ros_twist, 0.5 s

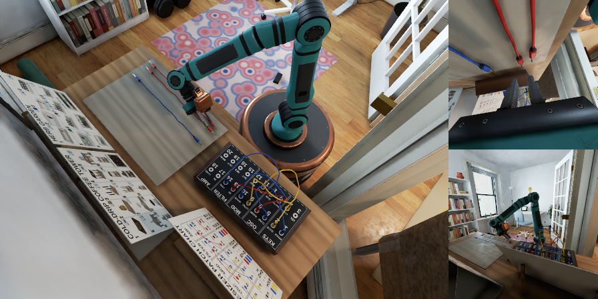R 490 -253 67, 13 81 -58, -99 15 0, 21. Base. Camera 1005 149 1113, -39 -23 -89, -60 79 6

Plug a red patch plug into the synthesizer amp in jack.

twist: {linear: {x: 0.004, y: 0.006, z: -0.079}, angular: {x: -0.02, y: 0.02, z: -0.04}}
gripper: {position: 0.021}
cmd_vel: {linear: {x: 0.000, y: 0.000}, angular: {z: 0.000}}
